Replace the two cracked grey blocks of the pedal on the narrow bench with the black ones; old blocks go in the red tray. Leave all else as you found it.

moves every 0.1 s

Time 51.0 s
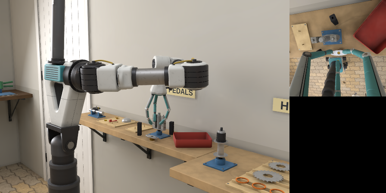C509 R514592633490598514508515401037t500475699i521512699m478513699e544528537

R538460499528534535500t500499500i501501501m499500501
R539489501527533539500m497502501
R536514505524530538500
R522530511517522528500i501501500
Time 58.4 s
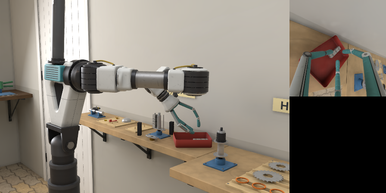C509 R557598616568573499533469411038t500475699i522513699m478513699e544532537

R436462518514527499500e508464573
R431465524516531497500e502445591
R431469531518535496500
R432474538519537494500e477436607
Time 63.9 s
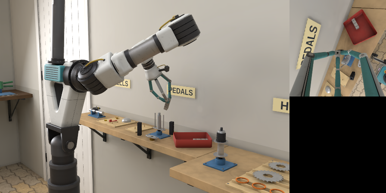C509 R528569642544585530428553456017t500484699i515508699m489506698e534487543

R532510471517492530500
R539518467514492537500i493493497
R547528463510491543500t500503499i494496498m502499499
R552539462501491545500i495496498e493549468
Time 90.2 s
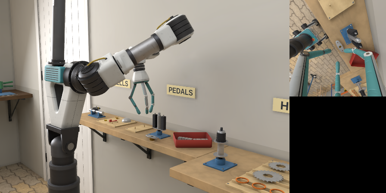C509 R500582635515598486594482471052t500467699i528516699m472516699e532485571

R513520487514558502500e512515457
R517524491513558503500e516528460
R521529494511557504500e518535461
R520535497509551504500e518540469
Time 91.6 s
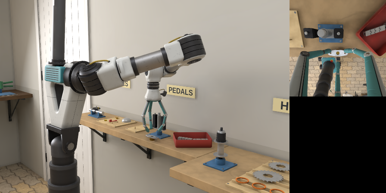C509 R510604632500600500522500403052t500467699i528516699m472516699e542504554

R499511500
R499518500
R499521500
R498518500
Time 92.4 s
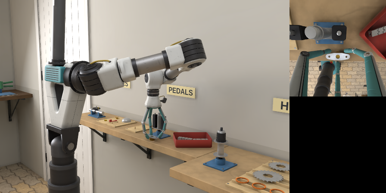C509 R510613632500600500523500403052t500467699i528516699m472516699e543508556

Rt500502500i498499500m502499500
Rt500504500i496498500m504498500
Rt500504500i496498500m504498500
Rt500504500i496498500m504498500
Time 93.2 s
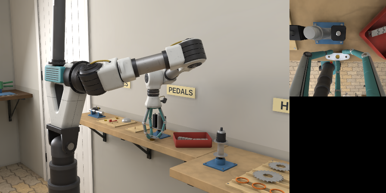C509 R510613632500600500523500403037t500475699i521512700m478513700e543508556

Rt500504499i494496498m507495498
Rt500507498i490495497m512493496
R498498500
R498493500i492498498
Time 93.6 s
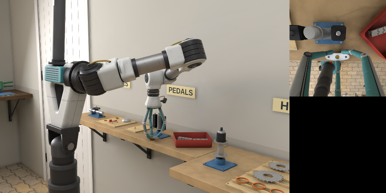C509 R510613632500600500523500403033t500477699i519509699m479513699e543508556

R498487500i492499498m511493496
R499483501i492500498
R499482501m510493497
R499486500
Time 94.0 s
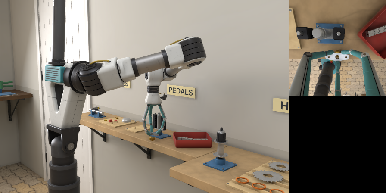C509 R510608632500600500523500403033t500477699i518510699m478512699e543506555

hold
hold
hold
hold
R500488503
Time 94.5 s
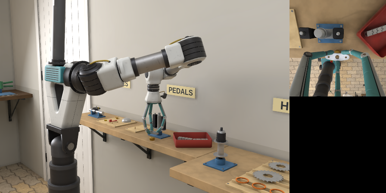C509 R510607632500600500523500403033t500477699i518510699m478512699e542506554

R502476507e496489499
R505456513i493500498
R508441519
R512433527500499500500
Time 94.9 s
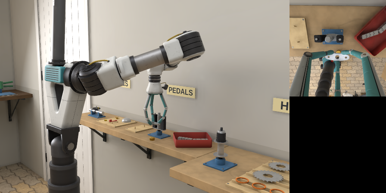C509 R512593636500600500523500403033t500478699i518510698m478512700e541501554

R516435533
R519456538e494485523
R519481538e497493527
R514502529i494501499m511493496
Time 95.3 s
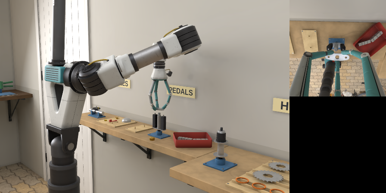C509 R518580648499600500523500403033t500478699i518510698m478512700e539495561

R508512517
R502511506
R500507501
R499503500
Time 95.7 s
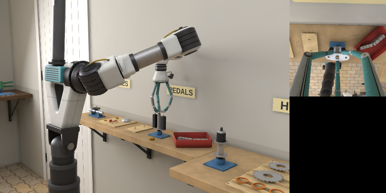C509 R520584651499600500523500403033t500478699i518511699m478512699e539496565

hold
hold
R498499500
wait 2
R498502500500499500500
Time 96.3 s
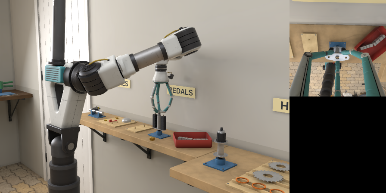C509 R520584651500600500523500403033t500478699i518511699m478512699e539497565

R498505500500498499500
R498509500
R498510500500498499500
R498509500500499500500
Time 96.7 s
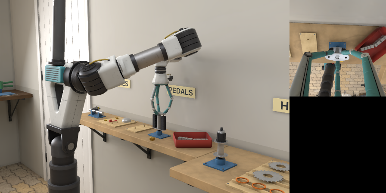C509 R520587651500600500525500403033t500478699i518511699m478512699e539498566

R498508500t500503499i495500499m509495497
R499505500t500501500i498500500m503498499
Rt500499500i501500500m499500500
Rt500499500i501501500m499501500
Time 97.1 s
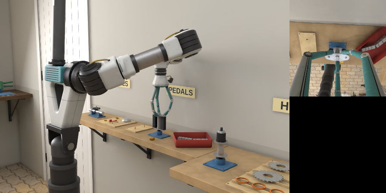C509 R520589651500600500526500403035t500477699i518511699m476513699e540499566

Rt500498500i502501500m499501500
Rt500498500i502502500m498501500
Rt500494500i506504500m496503500
Rt500493500i507504500
Ri506503500m498501500
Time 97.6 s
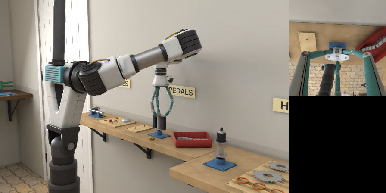C509 R520589651500600500526500403048t500470699i524515699m472516699e540499566

hold
hold
hold
R498489500
R496479497500497500500t500501500i499498500m502499500
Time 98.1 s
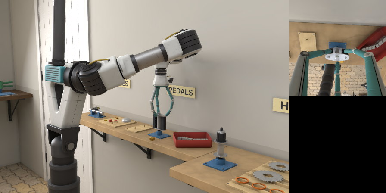C509 R520589651500600500526500403051t500468699i527517699m472516699e540499566

R488471488500486500500t500504500i497497500m504498500e497490485
R478470477500472500500m504498500
R469476468500458500500t500503500i496498500m504498500
R466483464500449500500t500500501i499500500m501500500
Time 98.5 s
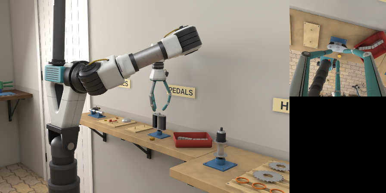C509 R515580645500600500548500412043t500472699i524514699m476514699e539496560

R469494464500444500500t500504500i494497499m507496499e502508472
R474501469500442500500t500501500i499499500m501499500
R480508474500442500500t500502500i498499500m503499500
R485514479499442500500i501501501m498501501
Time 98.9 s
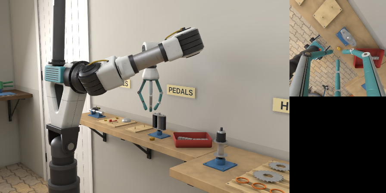C509 R506579634500600501591500458036t500474699i521512699m479512699e540499552

R491520484499441500500e506519488
R496525488499441500500e506519490
R502532495500441500500e507523493
R508539500500443500500e508527497
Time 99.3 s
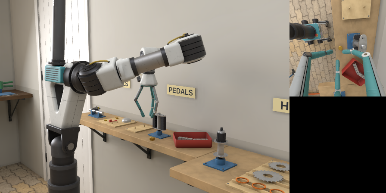C509 R505587630500600500598500522037t500475699i522513699m478512700e542504550

R511545503500451500500e508529500
R511546505500461500500e506525504
R507540504500476500500
R503530502500487500500
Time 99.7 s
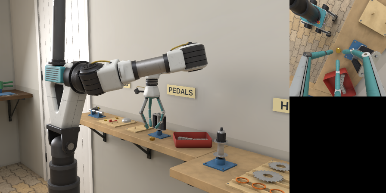C509 R508602631500600500576500564037t500475699i522513699m478512700e544512552

R500517501
R499508500
hold
hold
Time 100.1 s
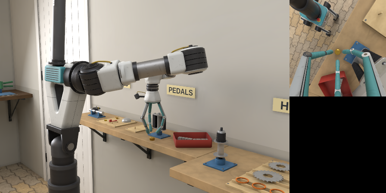C509 R509606631499600500574500568037t500475699i522513699m478512700e545515552

hold
hold
R498505500
R498511500
R498518499
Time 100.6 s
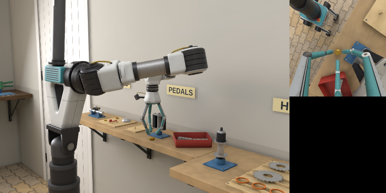C509 R509608631499600500574501568037t500475699i522513699m478512700e545515553

R498520500
R498518500
R498514500
hold
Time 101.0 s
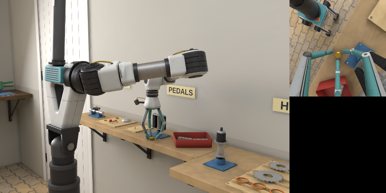C509 R509614631499600500574500568037t500475699i522513699m478512700e545518554

R499503500
hold
Rt500502500i498498500m503498500
Rt500508500i496497500m505497500
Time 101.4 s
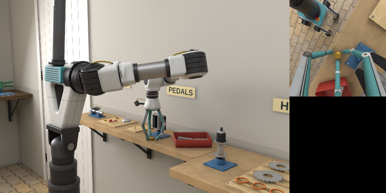C509 R509615631499600500574500568036t500475699i521512699m479512700e545519554

Rt500505500i496497500m505497500
Rt500505500i496498500m505497500
Rt500504500i496498500m504498500
Rt500502500m503498499
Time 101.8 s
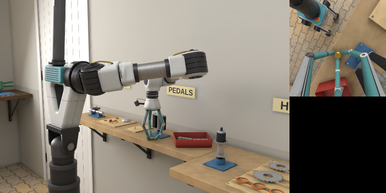C509 R509615631499600500574500568024t500482699i517509699m484509700e545519554

Rt500505498i493496497m508496497
Rt500507497i490494496m511494496
R498498500
R498493500
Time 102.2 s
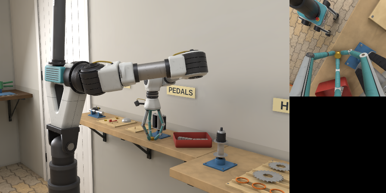C509 R509615631499600500574500568021t500484699i515509699m486508699e545519554

R498487500m510494496
R499483500
R498482500t500507498i490494497e498492495
R499486500m511494496
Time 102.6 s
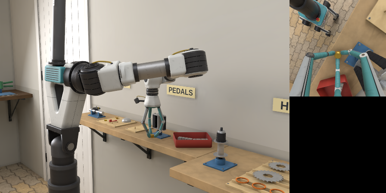C509 R509612631499600500574500568021t500483699i515509699m486508699e545517553

Ri489494496
hold
Rt500508498
hold
Ri488494496m512493496
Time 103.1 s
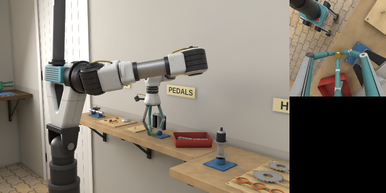C509 R509609631499600500574500568021t500484699i515509699m486508699e545516553

hold
Rt500509497m512493495
R496493499500499500500i488493495m513493495
R493483497500496500500
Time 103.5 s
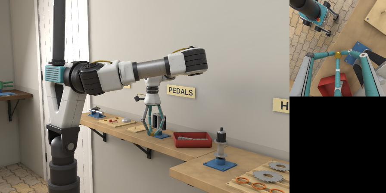C509 R509609631499600500574500568020t500484698i515509699m486508699e545516553

R488466497500491499500
R485448497500486499500
R488435503500479500500e494476495
R496430514500473500500e493473503
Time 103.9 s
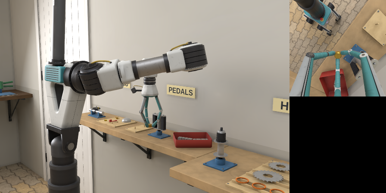C509 R505595630500600500564500577020t500484698i515509699m486508699e544510551

R511439529500470500500e495478513
R526457543500471500500e497487526
R535478548499475500500e500497531
R535496544499480500500e501503529
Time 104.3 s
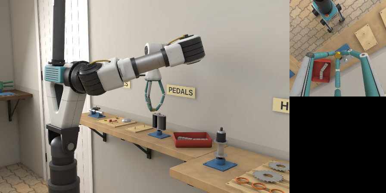C509 R511579641499600500536500593020t500484698i515509699m486508699e542504559

R526508532500487499500
R515514518
R505515507501497499500
R500513501
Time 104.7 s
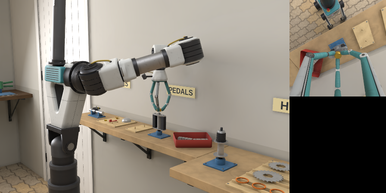C509 R518582650500600499526501597020t500484698i515509699m486508699e542506565

R499509500
R499505500
hold
hold
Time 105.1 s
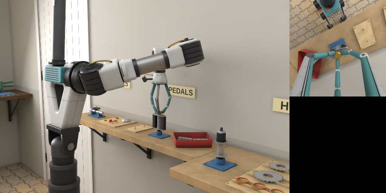C509 R518586650500600500525500597020t500484698i515509699m486508699e543508565

hold
R498499500500523500500
R498499500500546500500e499496498
R498499500500566500500
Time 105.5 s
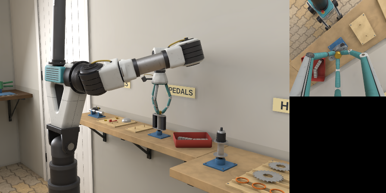C509 R518586650500600500543500590020t500484698i515508699m486508699e543507565

R498499500500572500500e497490498
R498499500500574500500
R498499501500575500500
R498499501500575500500m512491495e497491499
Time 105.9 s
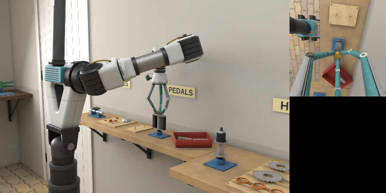C509 R518586650500600500598500521020t500484698i515508698m486508699e542504565

R499499501500575500500
R499499500500575500500
R499499500500575500500e496489498
R499499500500575499500
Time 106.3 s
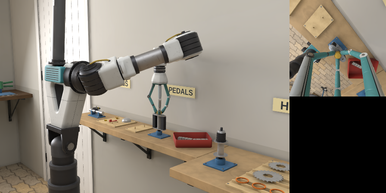C509 R518586650499600500581501442020t500483699i515508698m486508699e541501565

R499499500500574499500
R498499500500574499500e495487499
R499499500500575500500
R499499500500575500500
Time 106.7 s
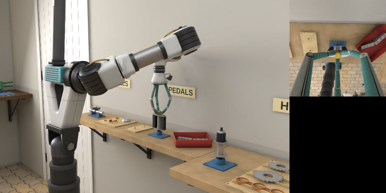C509 R518586650500600500512500401020t500483698i515508698m486507699e539496565

R499499500500575500500e495488500
R499499500500575500500
R499499500500575500500e498496499
R499499500500575500500
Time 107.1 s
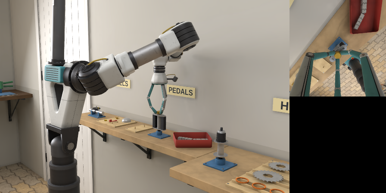C509 R518586650500600500435500424020t500483699i515508698m486507699e537492565

R499499500500574500500e501503499
R499499500500574500500e501502499
R498499500500574500500
R499499499500575500500e502504499
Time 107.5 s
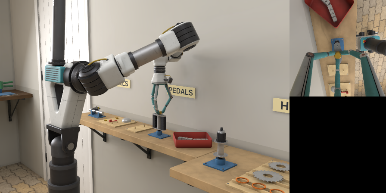C509 R518586650500600500400500496020t500484698i515508698m486508699e537492565

R498499499500575500500
R498499500500575500500
R498499500499571500500t500507498i491495497m510494496
R498499500499552500500t500502499i497498499m503498499
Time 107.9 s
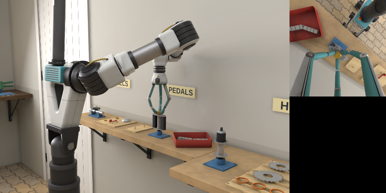C509 R518586650500600500429500570021t500483699i515508698m485508699e536491565

Rt500499500i501500500m499500500
R498499500500511500500t500499500i501501500m499501500
Rt500498500i501501500m499501500
Rt500498500i502502500m498501500
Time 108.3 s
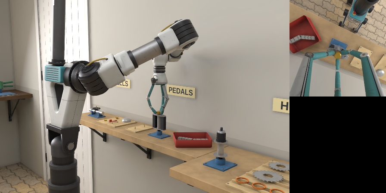C509 R518586650500600500441500581025t500481699i517509699m484509699e536490566

R499499500i501501500
hold
R499499500500496500500t500499500i501501500m498501500
R499499500500477500500t500498501i501501501
R498498500500455500500m499501500
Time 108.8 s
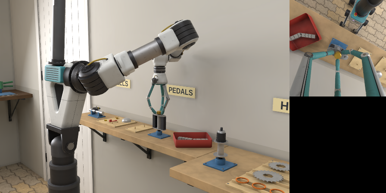C509 R518586650500600500432500573031t500478699i519511699m481510699e536490566

R498499500500437500500
R499499500500429500500e507515496
R498499500500426500500
R499498500500425500500i501500500
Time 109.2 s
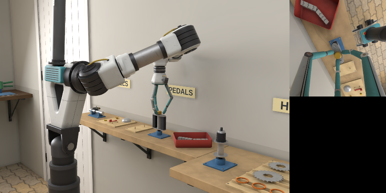C509 R518586650500600500400500505031t500478700i519511700m481511699e538495565

R498498500500425500500
R499499499500425500500e506514497
R498499500501425500500
R498499500501425500500
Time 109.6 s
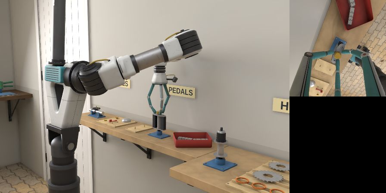C509 R518586650500600500429500429032t500478700i520511700m481511699e540499565

R498499500500426500500e505512496
R499499500500426499500
R499498500500426499500
R498499500500425500500e504511497
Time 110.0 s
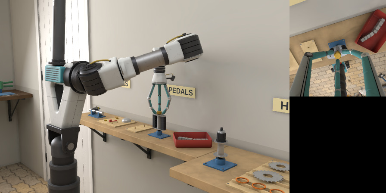C509 R518586650500600500504500400032t500478700i520511700m481511699e541503565

R499499500500425500500
R499499500500425500500
R498499500500425500500e503510498
R498498500500425500500
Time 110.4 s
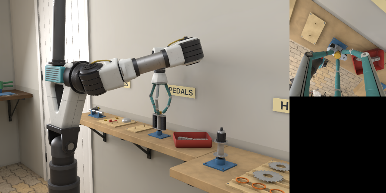C509 R518586650500600500577500436032t500478700i520511700m481511699e542506565

R498499500500425500500
R498498500500425500500e503510498
R499499500500426500500
R499499500500426500500
